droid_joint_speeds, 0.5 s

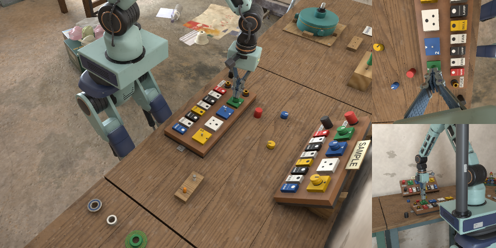R joints -17 25 3 116 -2 39 -80, 436 146 84, 0 0 -100, -98 -21 0, 0. Torso joints 346. Base. Camera 770 -602 777, -41 54 -74, 79 61 2

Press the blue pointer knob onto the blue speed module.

[0.01, -0.03, 0.00, -0.01, 0.00, 0.05, 0.00, 0.71, 0.001, 0.000, 0.000, 0.000]
